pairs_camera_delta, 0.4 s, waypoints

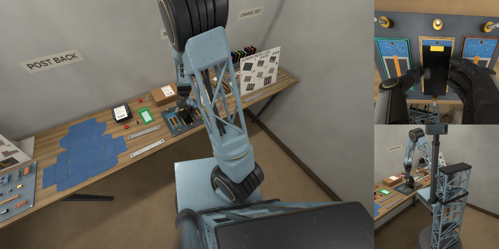R -16 -87 955, 1 52 85, 88 -40 24, 56, tips 0 -41 176, 30 37 178, 0 38 178, -30 38 178. Base. Camera 805, 0 -53 -85

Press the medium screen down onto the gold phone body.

position x=-4 y=-7 z=+5 grip=-15 thumb thumb_x=+0 thumb_y=+3 thumb_z=+0 index index_x=+0 index_y=-1 index_z=+0 middle middle_x=+0 middle_y=-2 middle_z=-1 ring ring_x=+0 ring_y=-2 ring_z=-1 | base forward=+0 left=+0 turn_left=+0.0
